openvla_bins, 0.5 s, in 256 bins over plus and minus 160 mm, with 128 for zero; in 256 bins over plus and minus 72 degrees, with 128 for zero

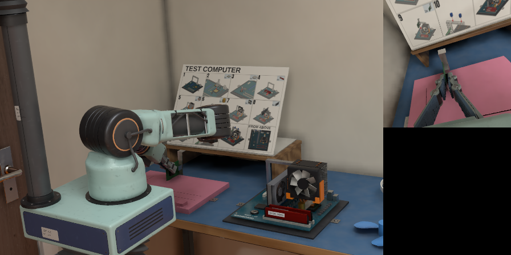R -74 136 2086, 45 43 78, 83 11 -54, 7. Base. Camera 726, -8 -96 -27

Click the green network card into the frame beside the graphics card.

129 116 122 128 128 128 0 128 128 128
